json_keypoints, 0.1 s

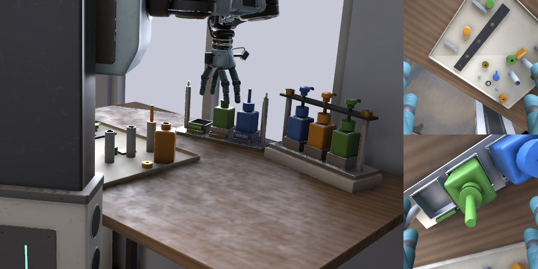R 600 -275 135, -1 -1 -100, -80 -60 2, 112, tips 19 -66 131, 19 65 131, -19 65 131, -19 -65 131. L 472 145 362, 0 0 -100, 0 -100 0, 112, tips 19 66 131, 19 -66 131, -19 -66 131, -19 66 131. Base. Camera -1013 -354 478, 96 7 -28, 9 -99 6
{"right": {"points": [601.0, -274.0, 255.4, 652.4, -236.2, 134.4, 546.6, -314.6, 136.6], "thumb": [18.6, -65.9, 131.1], "index": [18.6, 65.1, 130.9], "middle": [-18.6, 65.3, 131.1], "ring": [-18.6, -65.5, 131.1]}, "left": {"points": [472.0, 144.9, 482.5, 471.8, 79.1, 362.5, 471.7, 210.8, 362.5], "thumb": [18.6, 66.1, 131.0], "index": [18.6, -66.1, 131.0], "middle": [-18.6, -66.1, 131.0], "ring": [-18.6, 66.1, 131.0]}, "base": [0.0, 0.0, 0.000]}

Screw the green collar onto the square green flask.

{"right": {"points": [595.6, -270.8, 262.7, 639.0, -236.4, 141.7, 549.1, -308.0, 143.7], "thumb": [18.6, -53.9, 131.1], "index": [18.6, 53.1, 130.9], "middle": [-18.6, 53.3, 131.1], "ring": [-18.6, -53.5, 131.1]}, "left": {"points": [472.3, 144.9, 482.3, 472.0, 79.0, 362.4, 472.0, 210.7, 362.3]}}
